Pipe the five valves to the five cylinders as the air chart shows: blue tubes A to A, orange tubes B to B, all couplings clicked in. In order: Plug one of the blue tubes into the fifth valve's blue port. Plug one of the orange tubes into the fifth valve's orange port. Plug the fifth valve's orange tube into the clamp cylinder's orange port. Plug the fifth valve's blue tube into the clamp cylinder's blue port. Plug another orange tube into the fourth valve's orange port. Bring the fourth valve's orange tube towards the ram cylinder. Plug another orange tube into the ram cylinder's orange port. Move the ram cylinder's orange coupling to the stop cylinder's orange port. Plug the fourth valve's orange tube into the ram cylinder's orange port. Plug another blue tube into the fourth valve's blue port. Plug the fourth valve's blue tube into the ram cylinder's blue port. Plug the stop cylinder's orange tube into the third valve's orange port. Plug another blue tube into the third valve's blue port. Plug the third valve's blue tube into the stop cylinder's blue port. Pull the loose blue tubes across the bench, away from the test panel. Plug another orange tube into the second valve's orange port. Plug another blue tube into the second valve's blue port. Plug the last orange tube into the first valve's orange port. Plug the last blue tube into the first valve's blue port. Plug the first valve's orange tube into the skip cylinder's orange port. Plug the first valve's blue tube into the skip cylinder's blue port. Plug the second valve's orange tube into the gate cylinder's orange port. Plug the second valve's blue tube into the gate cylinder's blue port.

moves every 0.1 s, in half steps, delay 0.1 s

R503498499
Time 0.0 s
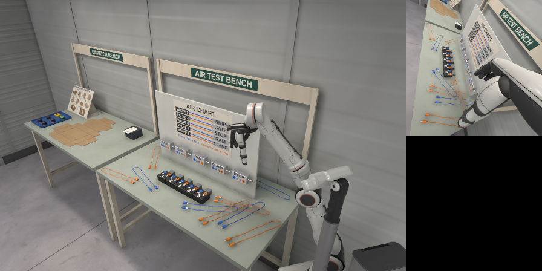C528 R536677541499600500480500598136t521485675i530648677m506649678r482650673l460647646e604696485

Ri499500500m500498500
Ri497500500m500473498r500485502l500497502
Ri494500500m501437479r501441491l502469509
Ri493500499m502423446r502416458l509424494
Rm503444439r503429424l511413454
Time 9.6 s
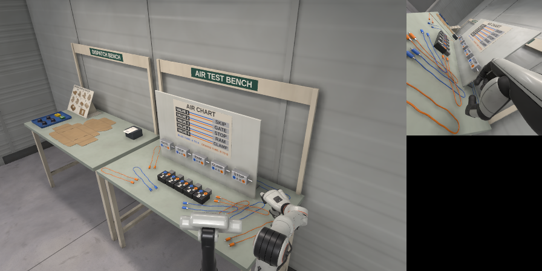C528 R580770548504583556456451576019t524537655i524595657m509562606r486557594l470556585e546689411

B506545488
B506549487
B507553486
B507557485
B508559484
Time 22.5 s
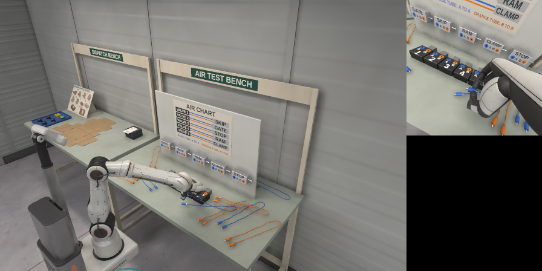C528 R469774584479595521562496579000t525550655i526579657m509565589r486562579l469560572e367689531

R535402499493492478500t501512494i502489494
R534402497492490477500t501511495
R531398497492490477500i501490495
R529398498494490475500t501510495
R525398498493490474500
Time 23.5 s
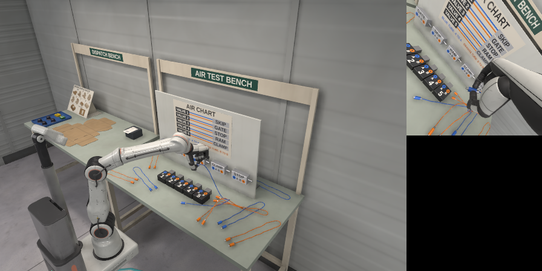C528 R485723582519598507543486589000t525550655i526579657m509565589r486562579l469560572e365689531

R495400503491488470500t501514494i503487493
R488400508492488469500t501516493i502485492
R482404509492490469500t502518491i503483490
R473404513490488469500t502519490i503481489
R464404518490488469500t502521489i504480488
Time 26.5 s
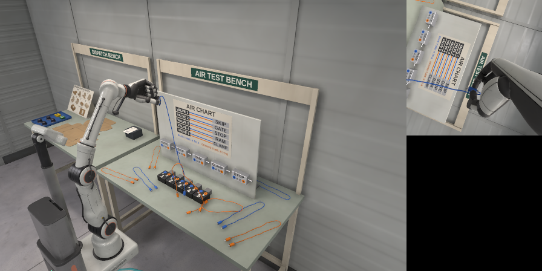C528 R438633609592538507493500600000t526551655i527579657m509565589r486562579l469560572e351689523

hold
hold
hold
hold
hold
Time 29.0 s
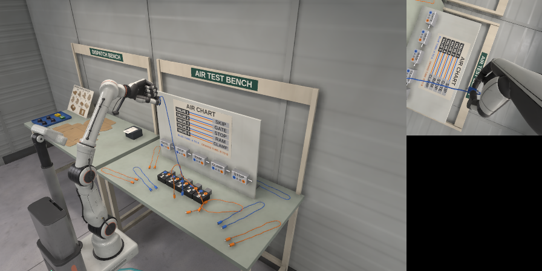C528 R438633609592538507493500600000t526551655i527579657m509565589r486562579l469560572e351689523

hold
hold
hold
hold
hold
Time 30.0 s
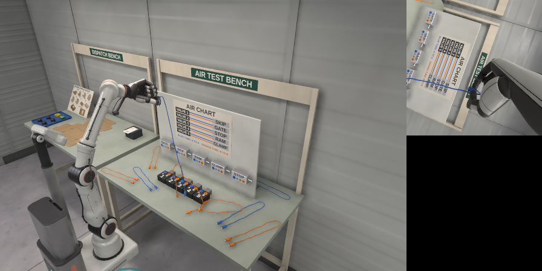C528 R438633609592538507493500600000t526551655i527579657m509565589r486562579l469560572e351689523

hold
hold
hold
hold
hold
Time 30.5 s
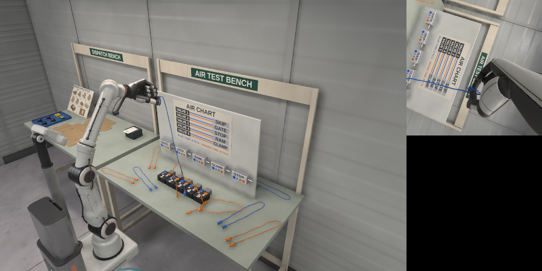C528 R438633609592538507493500600000t526551655i527579657m509565589r486562579l469560572e351689523

hold
hold
hold
hold
hold
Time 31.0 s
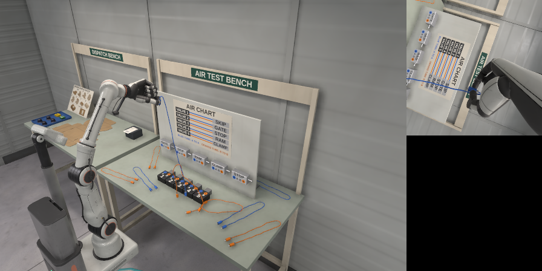C528 R438633609592538507493500600000t526551655i527579657m509565589r486562579l469560572e351689523

hold
hold
hold
hold
hold
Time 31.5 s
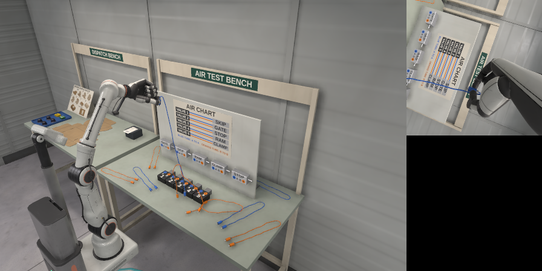C528 R438633609592538507493500600000t526551655i527579657m509565589r486562579l469560572e351689523

hold
hold
hold
hold
hold
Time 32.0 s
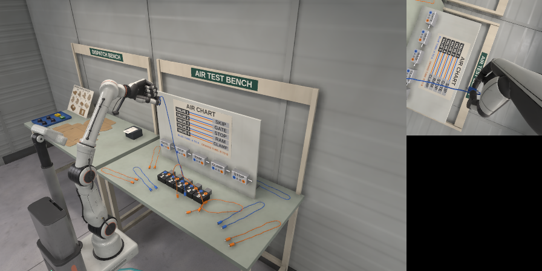C528 R438633609592538507493500600000t526551655i527579657m509565589r486562579l469560572e351689523

hold
hold
hold
hold
R505492497501500494500
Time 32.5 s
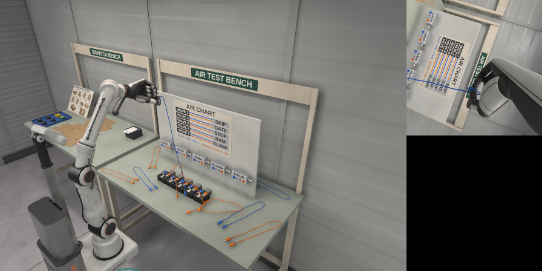C528 R438633609592538507493500600000t526551655i527579657m509565589r486562579l469560572e351689523

R508482495501500490500
R514470489502500485500
R519460485502500480500
R524452482503500475500
R526446481502500473500
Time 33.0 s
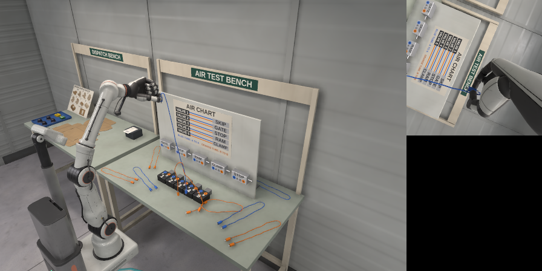C528 R441627607596528507493500600000t526551655i527579657m509565589r486562579l469560572e350689522

R528442480502500470500
R529440479502500470500
R531438478502500470500
R530438481502500470500
R532438480504500469500
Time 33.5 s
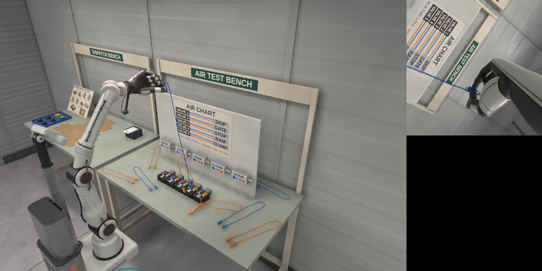C528 R448610602600502507493500600000t526551655i527579657m509565589r486562579l469560572e349689522

R532438480503500467500
R531438478501500468500
R530440481502500470500
R530442481502500470500
R530448481502500470500
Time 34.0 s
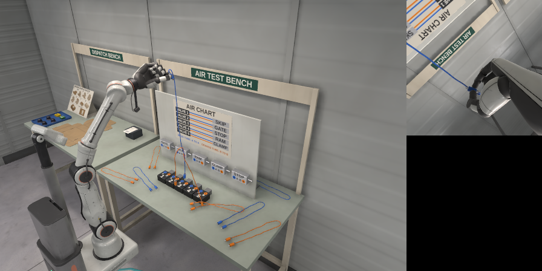C528 R456592597597475507493500600000t526551655i527579657m509565589r486562579l469560572e350688526

R524454485503500475500
R520464487503500479500
R514474491501500483500t501522488i503479487
R508482495500502488500
R505490497500500493500
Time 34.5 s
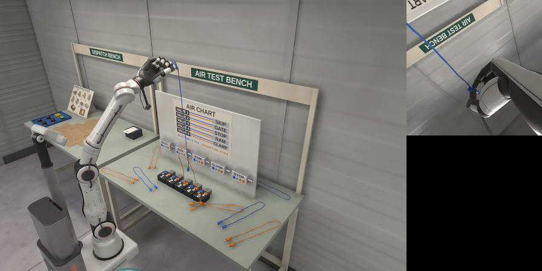C528 R462580594589456507493500600000t526551655i527579657m509565589r486562579l469560572e354688529

R502496499
hold
hold
hold
hold
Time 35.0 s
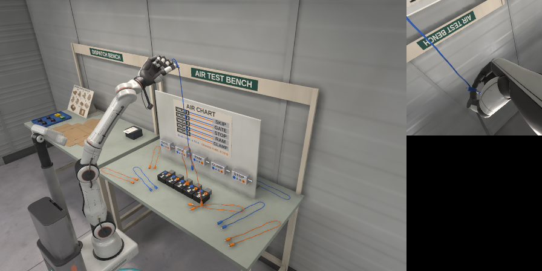C528 R463578593588453507493500600000t526551655i527579657m509565589r486562579l469560572e354688529

hold
hold
hold
hold
hold
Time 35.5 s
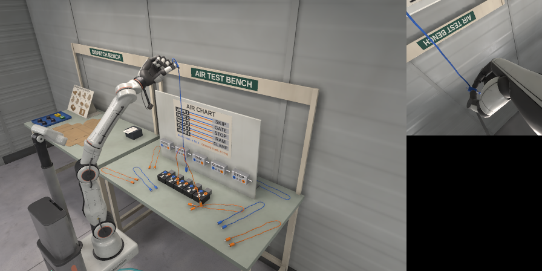C528 R463578593588453507493500600000t526551655i527579657m509565589r486562579l469560572e354688529

hold
hold
hold
hold
hold
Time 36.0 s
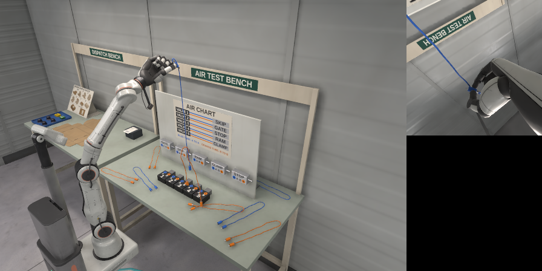C528 R463578593588453507493500600000t526551655i527579657m509565589r486562579l469560572e354688529

hold
hold
hold
hold
hold
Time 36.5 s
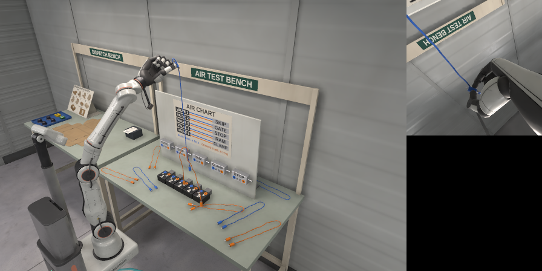C528 R463578593588453507493500600000t526551655i527579657m509565589r486562579l469560572e354688529

hold
hold
hold
hold
hold
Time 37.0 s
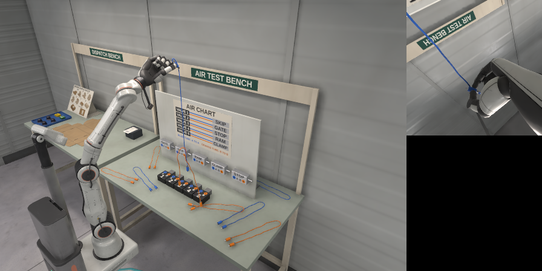C528 R463578593588453507493500600000t526551655i527579657m509565589r486562579l469560572e354688529

hold
hold
hold
hold
hold
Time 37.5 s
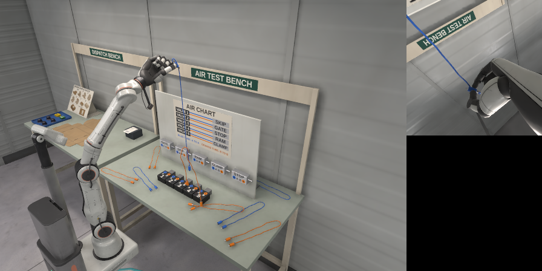C528 R463578593588453507493500600000t526551655i527579657m509565589r486562579l469560572e354688529

hold
hold
hold
hold
hold
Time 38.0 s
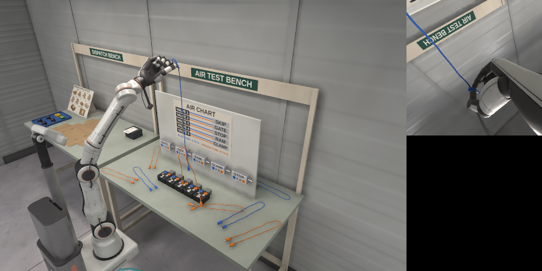C528 R463578593588453507493500600000t526551655i527579657m509565589r486562579l469560572e354688529

hold
hold
hold
hold
hold
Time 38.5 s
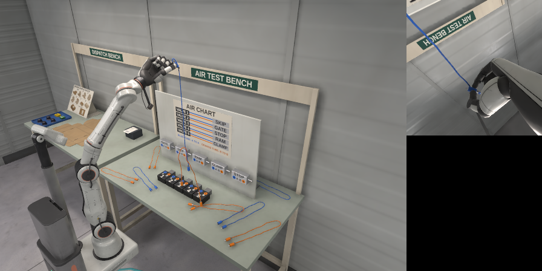C528 R463578593588453507493500600000t526551655i527579657m509565589r486562579l469560572e354688529

hold
hold
hold
hold
hold
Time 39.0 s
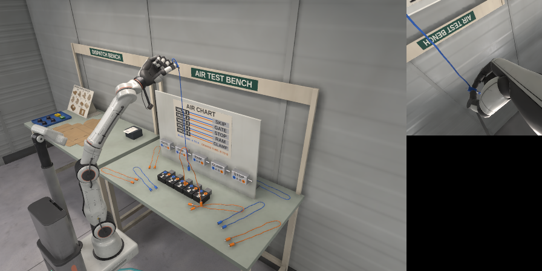C528 R463578593588453507493500600000t526551655i527579657m509565589r486562579l469560572e354688529

hold
hold
hold
hold
hold
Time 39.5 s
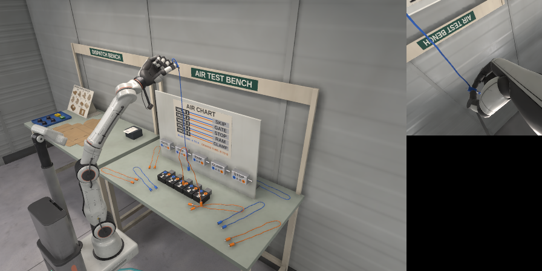C528 R463578593588453507493500600000t526551655i527579657m509565589r486562579l469560572e354688529

R490498504
R479498511
R464498518
R456500523
R447498529
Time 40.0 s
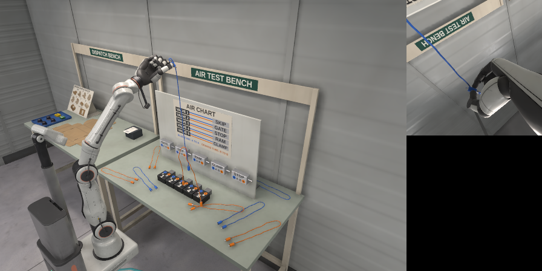C528 R457578596588453506493500600000t526551655i527579657m509565589r486562579l469560572e352688528

R440498533
R439498534
R439498531
R444500531
R447498529
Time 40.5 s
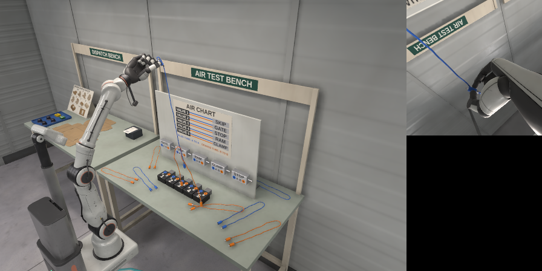C528 R442578605588453506493500600000t526551655i527579657m509565589r486562579l469560572e350689523

R456498523
R464498518
R475500513
R485500507
hold
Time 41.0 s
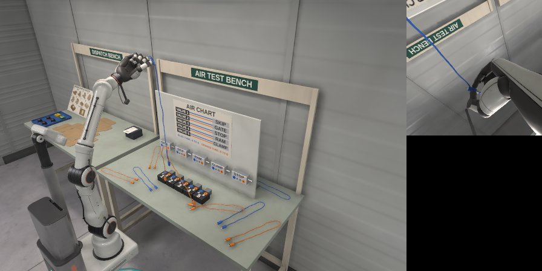C528 R432578610588454506493500600000t526551655i527579657m509565589r486562579l469560572e352689521

hold
R502498499499500498500
hold
hold
hold
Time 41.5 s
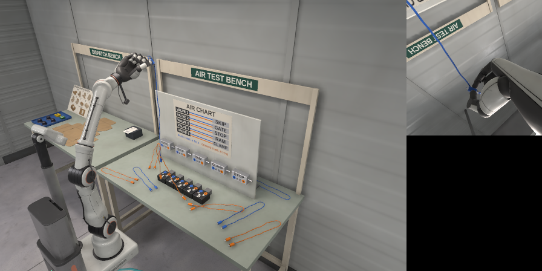C528 R431578611588453506493500600000t526551655i527579657m509565589r486562579l469560572e352689521

hold
hold
hold
hold
hold
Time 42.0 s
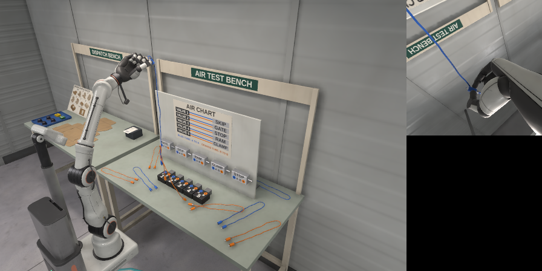C528 R431578611588453506493500600000t526551655i527579657m509565589r486562579l469560572e352689521

R502496499
R502488499e499488498
R502476499e498474497
R501464497e498464497
R501454497e502458503
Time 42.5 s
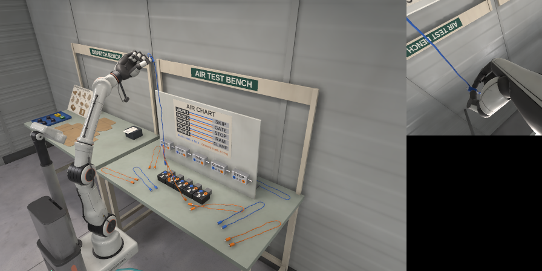C528 R431574611588453506493500600000t526551655i527579657m509565589r486562579l469560572e352686521

R502446499e505456511
R502448499e504456510
R502454499e502458503
R502456499502500499500e500458500
R501460497e498460497
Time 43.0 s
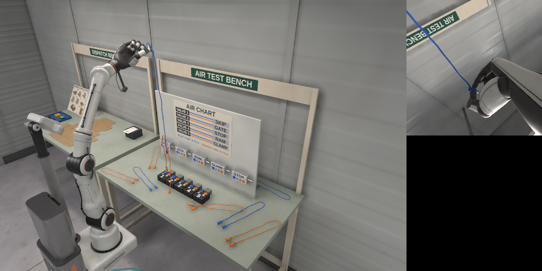C528 R431561611588453506493500600000t526551655i527579657m509565589r486562579l469560572e353674523

R501460497e500460500
R501460497e500460500
R502464499e499462498
R502462499e500462500
R502462499e500460500
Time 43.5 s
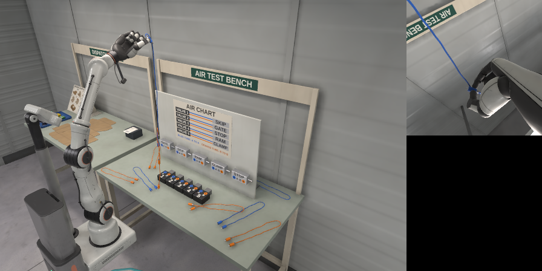C528 R431551611588453506493500600000t526551655i527579657m509565589r486562579l469560572e352664522

R500460500e501460502
R501460497e500460500
R501460497e500460500
R502460499e500460500
R502460499e500460500
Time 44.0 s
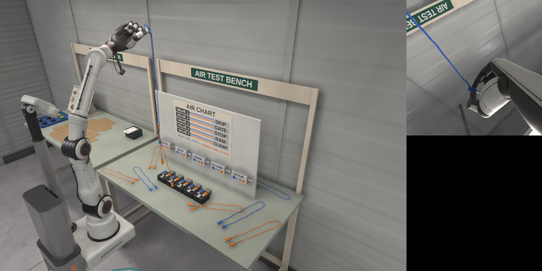C528 R431541611588453506493500600000t526551655i527579657m509565589r486562579l469560572e352653522

R502464499e498460494
R501476497e492464484
R501486497e494478487
Re498492497
hold
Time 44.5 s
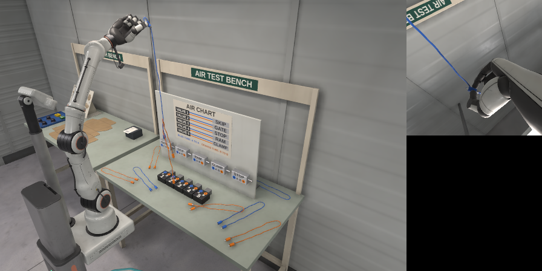C528 R431533611588453506493499600000t526551655i527579657m509565589r486562579l469560572e351644520

hold
hold
hold
hold
hold
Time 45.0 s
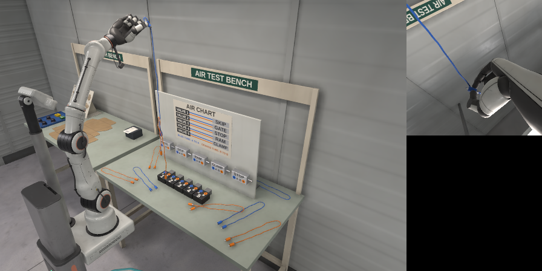C528 R431533611588453506493500600000t526551655i527579657m509565589r486562579l469560572e352644520

hold
hold
hold
hold
hold
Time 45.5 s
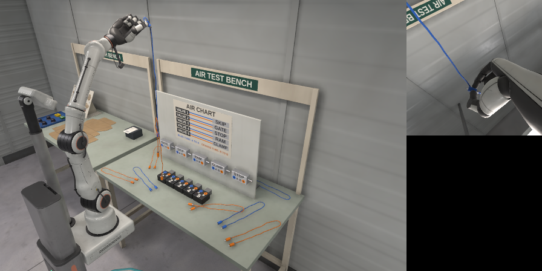C528 R431533611588453506493500600000t526551655i527579657m509565589r486562579l469560572e352644520

hold
hold
hold
hold
hold
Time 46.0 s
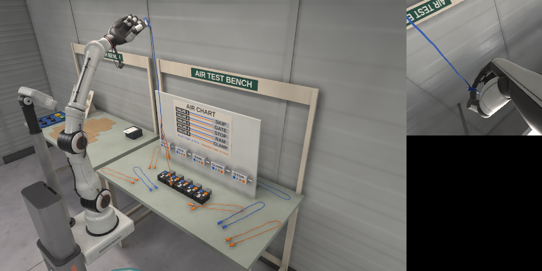C528 R431533611588453506493500600000t526551655i527579657m509565589r486562579l469560572e352644520

hold
hold
hold
hold
hold
